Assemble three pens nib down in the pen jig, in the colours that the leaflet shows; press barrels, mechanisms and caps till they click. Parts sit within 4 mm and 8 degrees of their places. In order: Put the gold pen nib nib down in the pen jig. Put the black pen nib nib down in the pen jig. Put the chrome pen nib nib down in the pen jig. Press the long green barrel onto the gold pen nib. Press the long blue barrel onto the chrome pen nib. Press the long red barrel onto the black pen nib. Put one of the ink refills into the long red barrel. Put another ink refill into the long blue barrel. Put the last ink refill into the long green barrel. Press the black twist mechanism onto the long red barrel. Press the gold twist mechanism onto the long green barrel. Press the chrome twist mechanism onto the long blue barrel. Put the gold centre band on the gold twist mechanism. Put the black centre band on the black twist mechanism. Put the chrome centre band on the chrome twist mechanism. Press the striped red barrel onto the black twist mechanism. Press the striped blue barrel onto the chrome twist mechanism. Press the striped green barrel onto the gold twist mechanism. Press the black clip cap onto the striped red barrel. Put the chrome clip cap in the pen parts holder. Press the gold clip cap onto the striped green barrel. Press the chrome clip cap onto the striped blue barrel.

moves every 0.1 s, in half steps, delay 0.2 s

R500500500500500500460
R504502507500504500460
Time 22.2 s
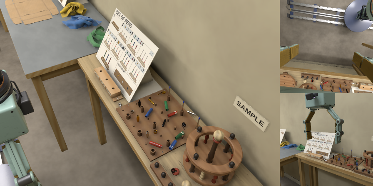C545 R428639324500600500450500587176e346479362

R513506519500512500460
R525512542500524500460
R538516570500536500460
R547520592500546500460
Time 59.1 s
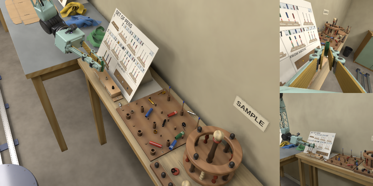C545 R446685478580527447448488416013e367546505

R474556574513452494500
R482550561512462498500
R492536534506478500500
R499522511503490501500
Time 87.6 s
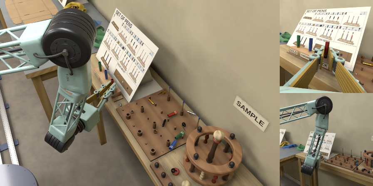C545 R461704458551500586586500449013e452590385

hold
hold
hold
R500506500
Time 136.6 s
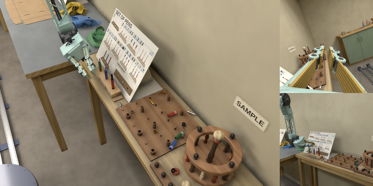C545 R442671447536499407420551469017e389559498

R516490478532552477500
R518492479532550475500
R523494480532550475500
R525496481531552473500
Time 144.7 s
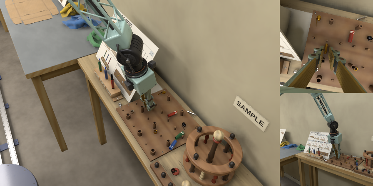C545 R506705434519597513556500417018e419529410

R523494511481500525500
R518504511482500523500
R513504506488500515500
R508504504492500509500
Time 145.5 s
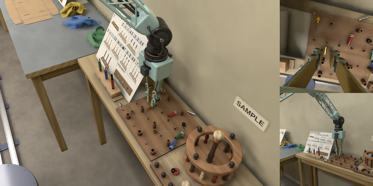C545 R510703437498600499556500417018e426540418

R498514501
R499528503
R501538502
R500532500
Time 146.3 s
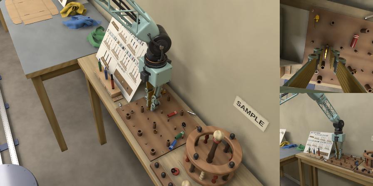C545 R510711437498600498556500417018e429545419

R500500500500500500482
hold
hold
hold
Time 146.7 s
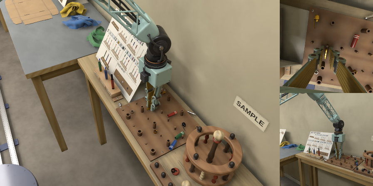C545 R510711437498600498556500417018e429545419

hold
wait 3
R500492500
R498480501
R498460501
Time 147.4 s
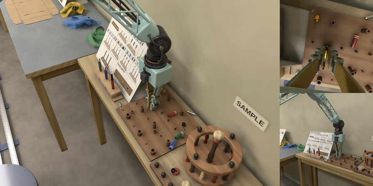C545 R510711437498600498556500417008e428545419

R497446499500494500500
R487438492497468492500
R472438486495438485500
R460440488489422480500
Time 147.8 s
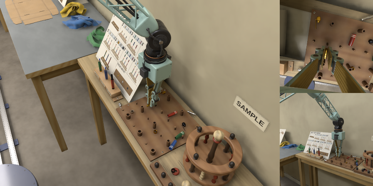C545 R509703437499600498560499420008e423537418

R460448494485418480500
R461456502482418483500
R462460506478418484500
R464466512476424485500
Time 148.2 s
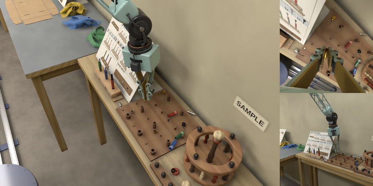C545 R502691435517598495592483466008e408519419

R465472516474428485500
R470478516475438487500
R475482515478448490500
R478486516480454492500
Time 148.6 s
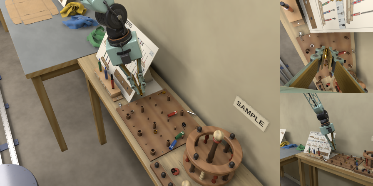C545 R494684438532594492592471525008e397510422

R480488515480458492500
R480490515479462492500
R480490515477462493500
R480490515476460491500
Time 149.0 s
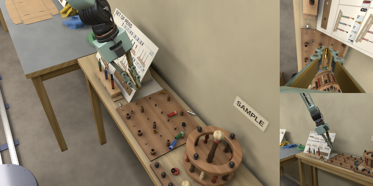C545 R489681441541591491576471558008e391507425

R478488518474458492500
R475490521470454491500
R472490524465450490500
R468488532458442487500
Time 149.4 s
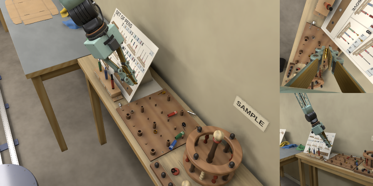C545 R485678445550586489553480583008e387504430

R463488535449436487500
R461490540442434485500
R461492540439436487500
R461492540437440487500
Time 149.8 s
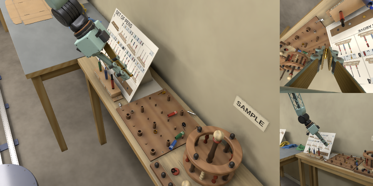C545 R478676451562577487510509599008e381504439

R463494540434444486500
R463496542430446487500
R464498544428448486500
R461500542426452487500
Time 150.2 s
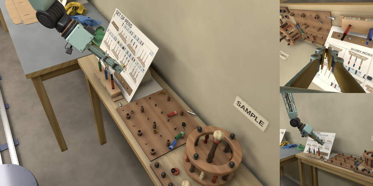C545 R469674460575564486470553580008e377508453

R462500544424456487500
R462502544420460487500
R462502544420462487500
R464506544418466487500
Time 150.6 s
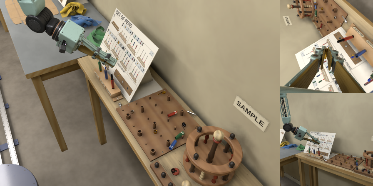C545 R461673470585550484455585527008e374517471

R463506542418470487500
R462508544415474486500
R464510544413476487500
R464512544413480487500
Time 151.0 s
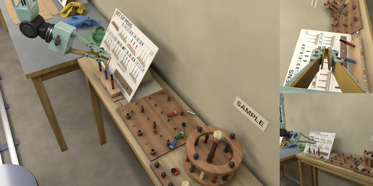C545 R453674480593533483463585463008e369530490

R465512541413484487500
R463514540411488487500
R466518537414492489500
R472518530427494489500
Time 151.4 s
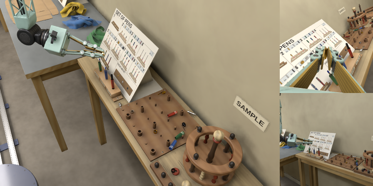C545 R446676490597515482477547414008e364548508

R480518521442498490500
R489518510468500494500
R497516503489500497500
R501510497
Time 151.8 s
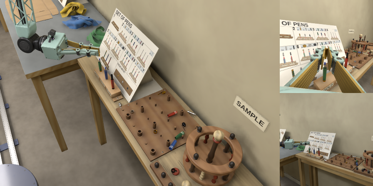C545 R440680496598500482482501402008e361563519

hold
hold
hold
R502504499
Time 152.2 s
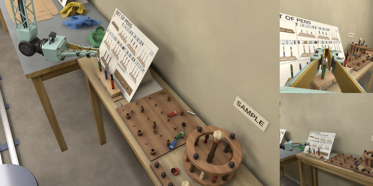C545 R440682496598499482482500402008e361564519

R506508498
R506510498
R502510499
hold
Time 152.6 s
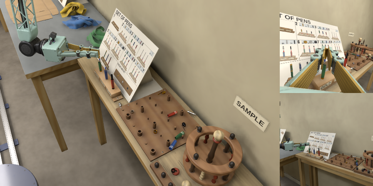C545 R441683496598500482482500402008e362565519

R500504500501500502500
hold
hold
R498512501
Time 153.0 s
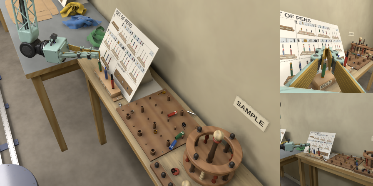C545 R441684496598500482482500402008e362566520

R496524499
R496528501
R498520501
R498514501
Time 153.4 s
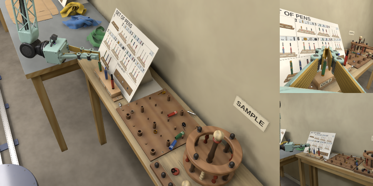C545 R440687496598500482482500402008e362570521

R500508500
hold
hold
hold
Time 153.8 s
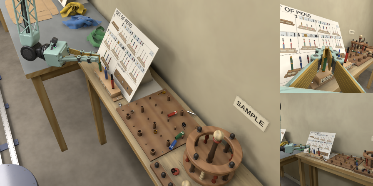C545 R440690496598500482482500402008e363572522

hold
R500502500
R500506500
R500508500
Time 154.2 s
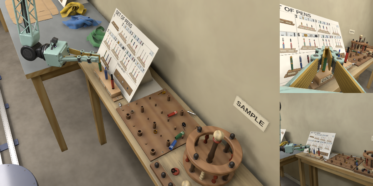C545 R440690496598500482482500402008e363572522

R500508500
R500510500
R500512500
R500512500
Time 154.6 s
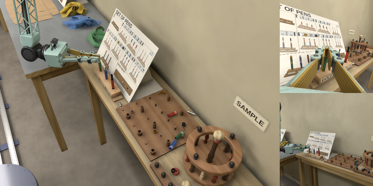C545 R440690496598499482482500402008e363574523

hold
hold
R500506500
R500500500
R499496498
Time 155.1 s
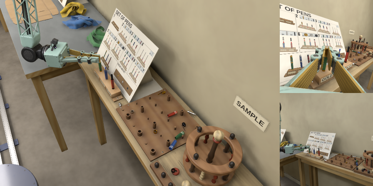C545 R440691496598499482482500402008e363574523

R499492498
R500492500
hold
hold
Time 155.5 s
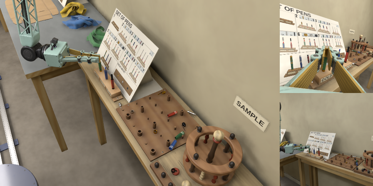C545 R440690496598500482482500402008e363572522

hold
R500502500
R500506500
R500506500
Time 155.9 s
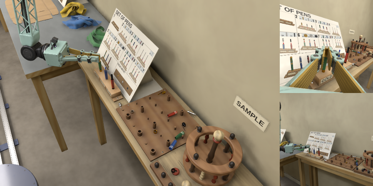C545 R440689496598500482482500402008e363572522

R498504501500500500510
R498502501500500500509
R500502500
hold
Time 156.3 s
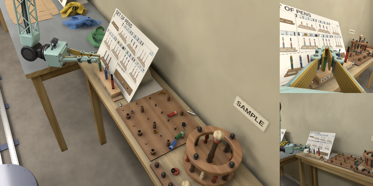C545 R440690496598500482482500402010e363573523

hold
hold
R492496501
R483488499500502500500
R473462490500510500500
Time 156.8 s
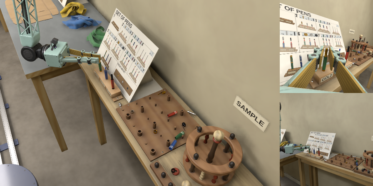C545 R440691496598500482482500402017e362573523

R471432476501520502525
R474408460504532505500
R481396449504542507500
R489392442504550507500
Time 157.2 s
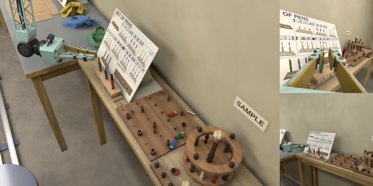C545 R435680492596501474474500404017e355558519

R498392437509556508500
R514402434512558511500
R526412432515558512500
R537426435516556511500
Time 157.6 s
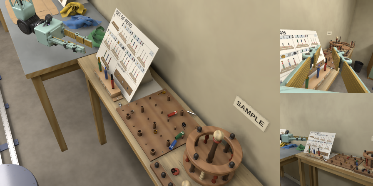C545 R433658480581509443442502418042e353533502

R544436437518556511500
R553446438523554511500
R560456438525552511500
R566468438528548508500
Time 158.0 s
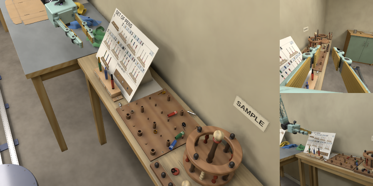C545 R441643466550526418414504449042e364520482

R573478442532546506500
R578486443534546506500
R585494444537544504500
R594508446540542499500
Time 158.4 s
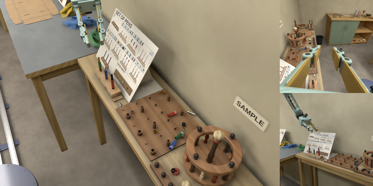C545 R455636454516548414401504485042e380517464

R596514447541540497500
R604526451544538494500
R609536453546536491500
R609546455546534487500
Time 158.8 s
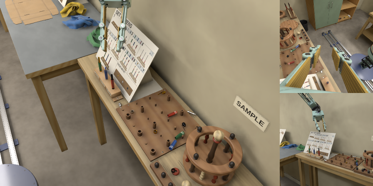C545 R474638443488571431402502519042e398521446

R609556462544532481500
R609562466543530477500
R608568470542528475500
R606576475540526474500
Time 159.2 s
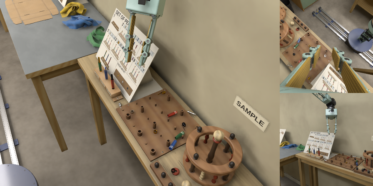C545 R498647434480590461410500545042e413528428

R601582481535524473500
R597588487533524472500
R594590490530522471500
R592594491528520470500
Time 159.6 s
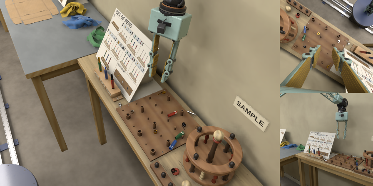C545 R520663429489599488421498561042e423536414

R589598496526520470500
R582602500522518472500
R575602504520516472500
R564596508517514475500
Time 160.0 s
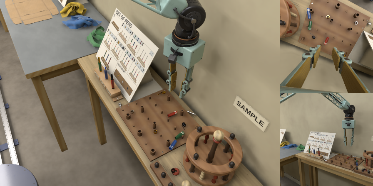C545 R539682428505600507432498573042e432546406

R551582506512512479500
R534558506509508484500
R519538506506506487500
R506520504
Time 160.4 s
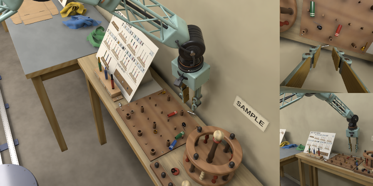C545 R552700429518597515439499579042e438556404

hold
hold
hold
hold
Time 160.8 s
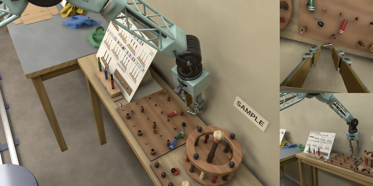C545 R554704429522596517440500580042e438556403

hold
R501514502499500498500
R504528505499500496500
R504538505499500496500
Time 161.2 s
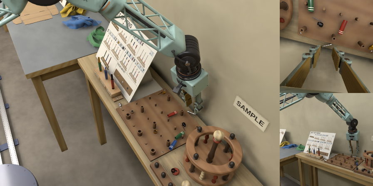C545 R554704429523596517440500580042e438557404

R503532503499500496500
R503520501
R501514502
hold
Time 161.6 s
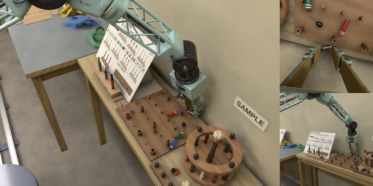C545 R555711430525596516440502580042e439560405

hold
hold
R500500500500500500460
R500500500500500500460
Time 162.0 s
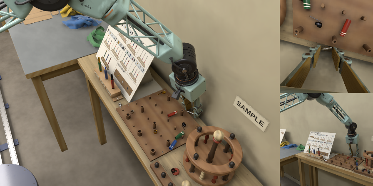C545 R555712430525595516440502580042e440560405

R500500500500500500460
hold
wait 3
R500500500500500500490
R500500500500500500490
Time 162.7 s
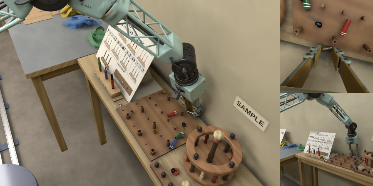C545 R555712430525595516440502580038e440560405

R500500500500500500490
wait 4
R500494500
R500484500
R500466500
R495452497
R473446482501502502500
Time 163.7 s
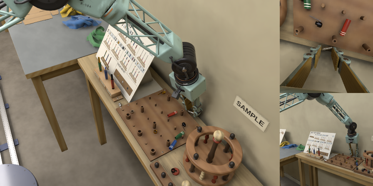C545 R555710430525595516440502580037e439558405

R448450465501506502500
R430458447501510502500
R418466439501514504500
R414482432502520506500
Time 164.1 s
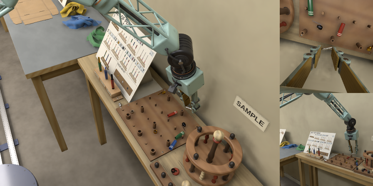C545 R547699425527595516443503582037e431544401

R417500428501524508500
R430534435501524508500
R444562447501522508500
R469566470499514504500
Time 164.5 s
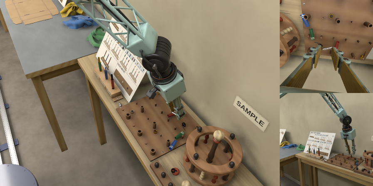C545 R530697411529595514456501590037e423532394

R489550491
R498532501
R500520500498500501510
R500506500498500501508
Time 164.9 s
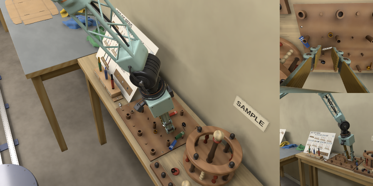C545 R524709405527596512463499593037e427537392

hold
hold
hold
hold
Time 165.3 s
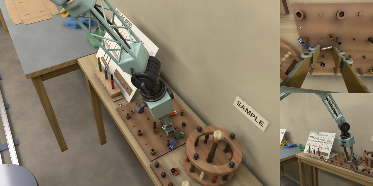C545 R524710405527596511463500593046e427538393

hold
hold
R497494499
R497484499503502501500
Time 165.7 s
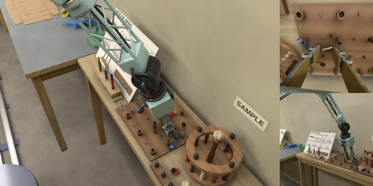C545 R524710405527596511463500593046e427538393

R496464499504512505500
R496454499506524511473
R494458500508540516500
R498472501509552520500
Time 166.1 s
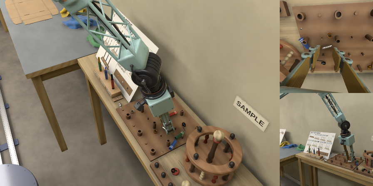C545 R523704405525596511472496596046e424534393

R499484503508558525500
R499492503506560525500
R499502504504562526500
R499510504503566527500
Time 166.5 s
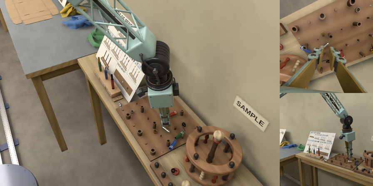C545 R522699405513599509514489598019e425535393

R501512504500566525500
R501514502499560522500
R499514503497550518500
R498512501498536513500
